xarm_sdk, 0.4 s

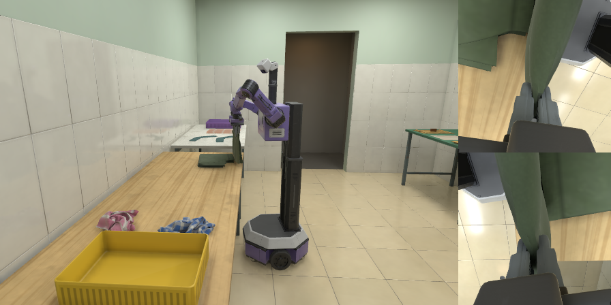R 310 -142 224, -2 0 -100, 100 3 -2, 11. L 309 39 224, -2 1 -100, -100 -3 2, 9. Base. Camera 478 2158 616, -5 -97 -24, -100 5 -1
right.set_servo_cartesian([310.0, -141.5, 223.8, -178.6, -0.1, 91.7])
right.set_gripper_position(100)
left.set_servo_cartesian([309.4, 38.5, 224.0, 178.9, 0.4, -88.2])
left.set_gripper_position(78)
base.move(0.0, 0.0, 0.0)

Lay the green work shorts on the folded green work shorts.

right.set_servo_cartesian([371.5, -139.2, 188.8, -176.1, 0.1, 91.8])
right.set_gripper_position(65)
left.set_servo_cartesian([371.4, 41.1, 188.8, 176.4, 0.1, -88.2])
left.set_gripper_position(53)
